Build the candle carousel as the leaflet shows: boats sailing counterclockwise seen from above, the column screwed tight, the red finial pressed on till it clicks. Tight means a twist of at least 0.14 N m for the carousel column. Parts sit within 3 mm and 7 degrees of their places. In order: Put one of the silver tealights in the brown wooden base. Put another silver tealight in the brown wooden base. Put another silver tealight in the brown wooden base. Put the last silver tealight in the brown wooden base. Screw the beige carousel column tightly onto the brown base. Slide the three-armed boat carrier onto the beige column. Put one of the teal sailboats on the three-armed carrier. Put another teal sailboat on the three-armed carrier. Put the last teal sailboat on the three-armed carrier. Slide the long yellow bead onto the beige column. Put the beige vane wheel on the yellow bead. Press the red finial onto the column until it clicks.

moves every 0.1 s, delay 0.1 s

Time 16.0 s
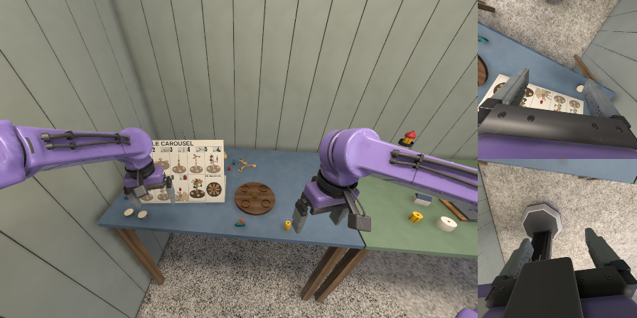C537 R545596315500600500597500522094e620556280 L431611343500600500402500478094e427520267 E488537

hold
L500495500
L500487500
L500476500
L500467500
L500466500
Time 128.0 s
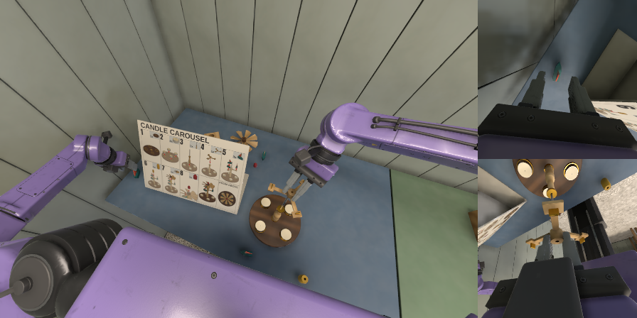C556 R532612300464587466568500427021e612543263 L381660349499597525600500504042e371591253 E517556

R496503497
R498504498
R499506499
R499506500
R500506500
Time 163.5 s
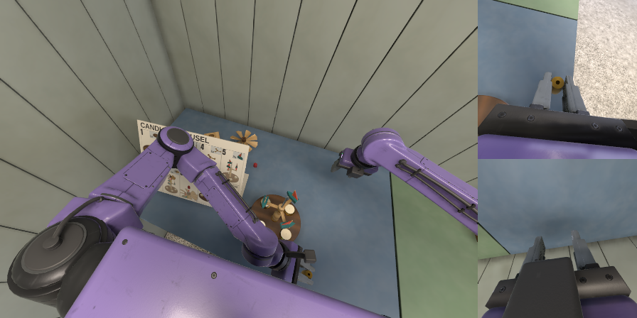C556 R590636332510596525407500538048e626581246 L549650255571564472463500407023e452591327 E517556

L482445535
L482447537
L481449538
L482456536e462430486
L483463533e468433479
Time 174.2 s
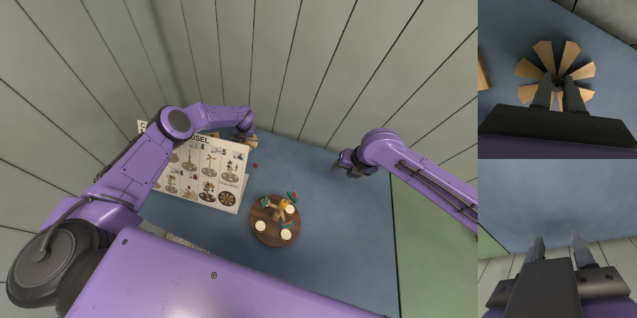C556 R590636332510596524407500538048e626581246 L504672401504596528599500487022e456578328 E517556

hold
L500487500500500500504
L502473499e496475502
L510456495500502500500
L519448488500505500500
L529444481500507500500
L534445476499507500500
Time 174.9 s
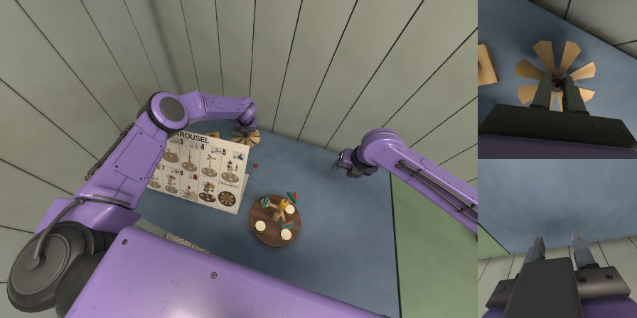C556 R590636332510596524407500538048e627581246 L507659399505596529599500485023e454567329 E517556

L536448471499506500500
L535450467
L532452460499500501500
L529454456499496501500
L525458452499493500500
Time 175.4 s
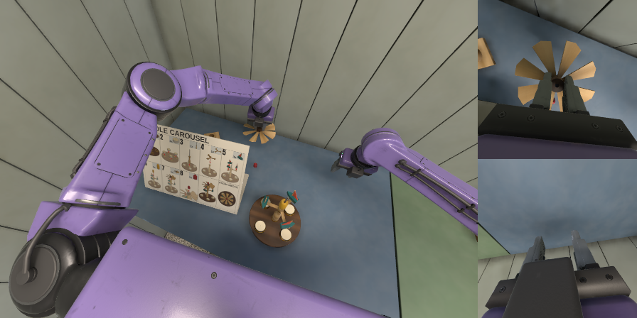C556 R590636332510596524407500538048e626581246 L521636387507596528598500478023e456550325 E517556

L521462452500491500500
L516469455500490500500e508467481
L513473459500491501500
L511475455499492501500
L511473447499494500500
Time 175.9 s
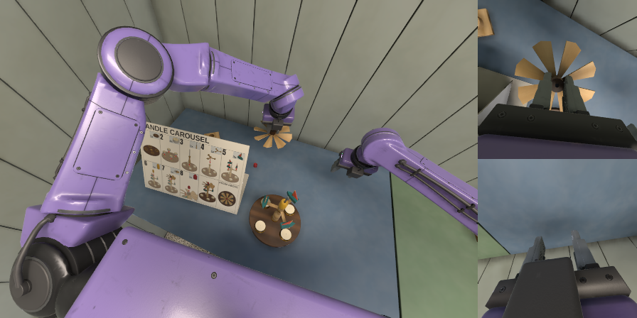C556 R590636332510596524407500538048e626581246 L530620367503596529600500490023e459535318 E517556

L508474440499498500500
L506475435500503500500
L502479433500508500500
L500483432499512500500e488475480
L497487432499517500500
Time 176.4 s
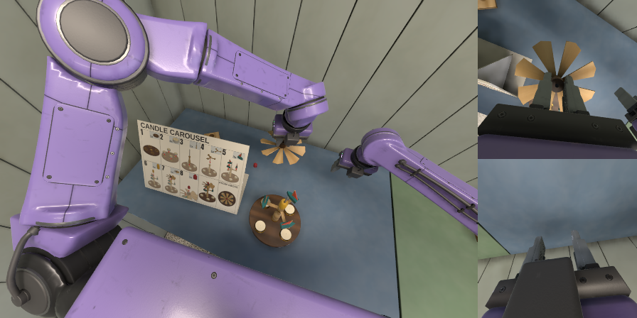C556 R590636332510596524407500538048e626581246 L534609342503596529600500491023e457522309 E517556

L495490432499521501500
L492492431499524500500
L491493431499526500500
L491496431500526500500
L492501435500525500500e493492490
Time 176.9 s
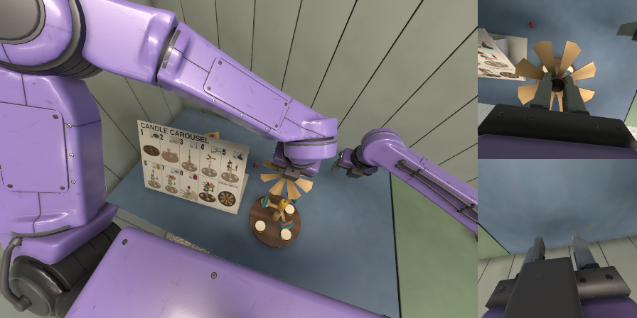C556 R590636332510596524407500538048e626581246 L531605312512596527592500461023e450514302 E517556

L494512452499519500500
L497520471499511500500
L499518488499505500500
hold
hold
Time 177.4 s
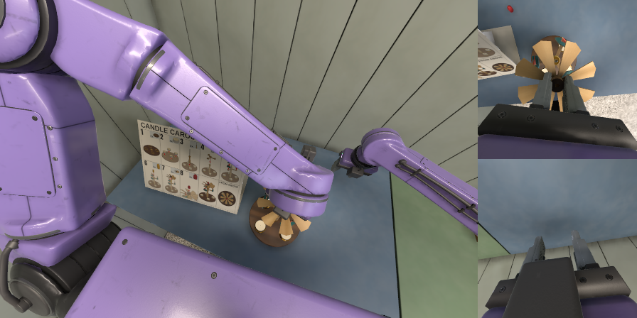C556 R590636332510596525407500538048e626581246 L529609293518596523580500440023e451513300 E517556

hold
hold
L501500501
L502501503
L503501505
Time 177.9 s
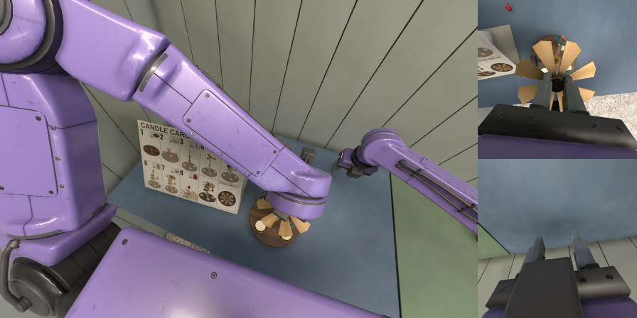C556 R590636332510596525407500538048e627581246 L529610293518596523580500439023e451513300 E517556

L503501506
L503501506
L502501506
L503501506
L503500507
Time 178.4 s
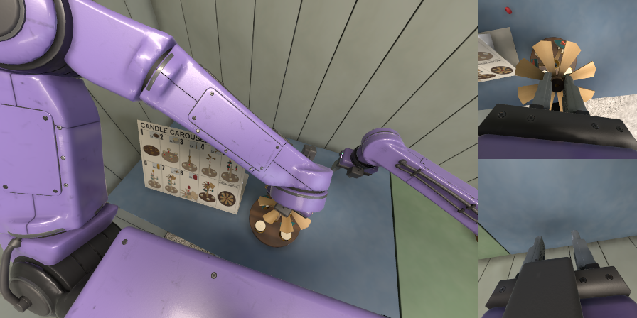C556 R590636332510596525407500538048e627581246 L530611295518596523580500439023e452514301 E517556

L503500507
L503500506
L503501506
L503501506
L503501506
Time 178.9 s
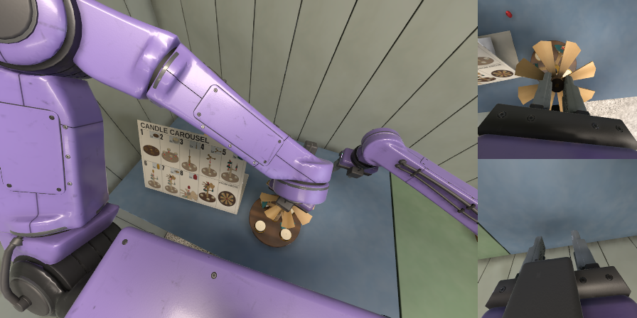C556 R590636332510596524407500538048e626581246 L532611298518596523580500439023e452515302 E517556

L503501506
L503501506
L503502506
L502503505
L501504503
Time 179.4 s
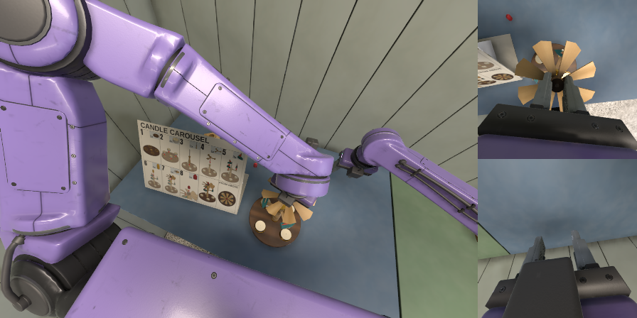C556 R590636332510596524407500538048e626581246 L533611301518596523580500439023e453516303 E517556

L501506502
L500507501
L500506500
hold
hold
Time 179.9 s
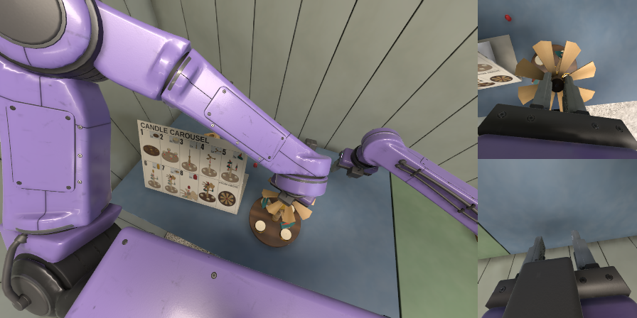C556 R590636332510596525407500538048e626581246 L533614302518596523580500439023e454517304 E517556

hold
L500509500
L500518500
L500523500e514505501
L500521500e512504500
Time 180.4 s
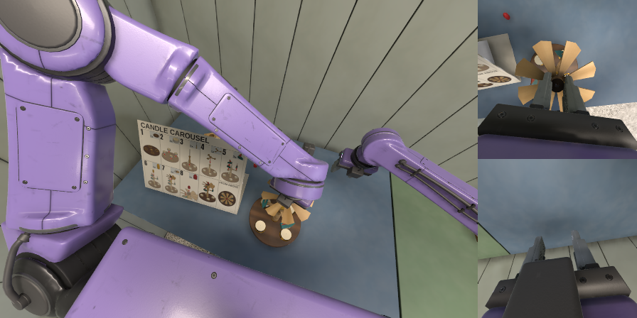C556 R590636332510596525407500538048e627581246 L534618302518596523580500439023e456518305 E517556

L500513500
L499506500
hold
hold
L500500500
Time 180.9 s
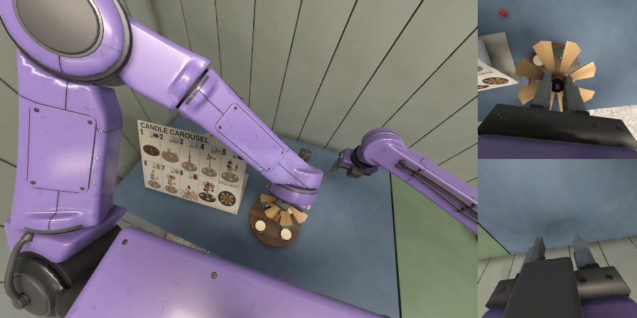C556 R590636332510596525407500538048e626581246 L533622302518596523580499439023e459519305 E517556

L500500500500499500513
hold
hold
hold
R498500501 L500498500
R490503504499500501500 L499488501
